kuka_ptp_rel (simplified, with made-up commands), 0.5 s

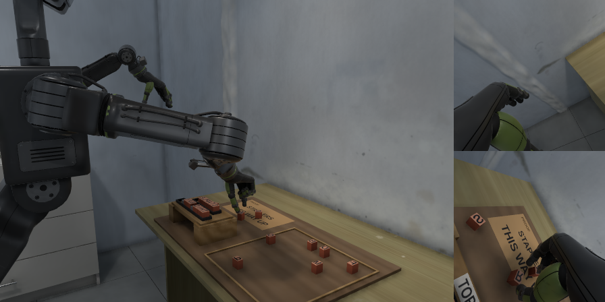R joints 76 25 -102 90 35 -51 56, 558 -44 56, 14 -12 -98, 87 50 6, 20, tips 15 22 124, 15 71 126, 7 44 74, -10 40 66, -21 39 60. L joints 84 79 -56 106 78 -85 30, 462 419 354, -1 0 -100, -100 -9 1, 96, tips 15 12 123, 21 -106 124, 4 -106 125, -13 -107 122, -28 -104 102. Torso joints 406. Base. Camera -33 -952 462, 50 84 -20, 86 -52 -1

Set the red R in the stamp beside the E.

R: PTP_REL {A1 -1.74, A2 -1.01, A3 -1.58, A4 -2.47, A5 -2.39, A6 1.86, A7 2.01}
R: GRIP(12.4)
R: SET_thumb({thumb_x -0.1, thumb_y 5.2, thumb_z 0.0})
R: SET_index({index_x 0.0, index_y -5.9, index_z 0.0})
L: PTP_REL {A1 -0.04, A2 0.03, A3 -0.02, A4 0.04, A5 -0.01, A6 0.05, A7 0.02}
